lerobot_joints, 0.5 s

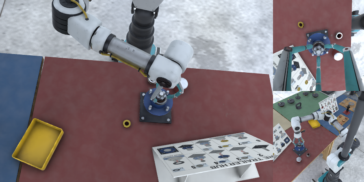R joints 109 6 -95 80 -76 89 106, 492 141 149, 0 0 -100, -84 54 0, 50, tips 0 -32 200, 27 16 199, -27 16 199. Torso joints 285. Base. Camera 942 42 1116, -42 0 -91, -19 98 9
{"j1.pos": 109.1, "j2.pos": 5.8, "j3.pos": -95.1, "j4.pos": 80.5, "j5.pos": -76.0, "j6.pos": 88.8, "j7.pos": 106.3, "grip.pos": 29, "thumb_x.pos": 0.0, "thumb_y.pos": -31.7, "thumb_z.pos": 199.6, "index_x.pos": 27.4, "index_y.pos": 15.8, "index_z.pos": 199.5, "middle_x.pos": -27.0, "middle_y.pos": 15.7, "middle_z.pos": 199.3, "t1.pos": 284.8, "forward.pos": 0.0, "left.pos": 0.0, "turn_left.pos": 0.0}

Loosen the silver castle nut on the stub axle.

{"j1.pos": 111.1, "j2.pos": 5.5, "j3.pos": -98.0, "j4.pos": 80.3, "j5.pos": -73.5, "j6.pos": 86.7, "j7.pos": 139.8, "grip.pos": 10, "thumb_x.pos": 0.0, "thumb_y.pos": -12.3, "thumb_z.pos": 196.0, "index_x.pos": 6.7, "index_y.pos": 4.1, "index_z.pos": 194.5, "middle_x.pos": -7.2, "middle_y.pos": 3.9, "middle_z.pos": 194.3, "t1.pos": 285.3, "forward.pos": 0.0, "left.pos": -0.1, "turn_left.pos": 0.0}
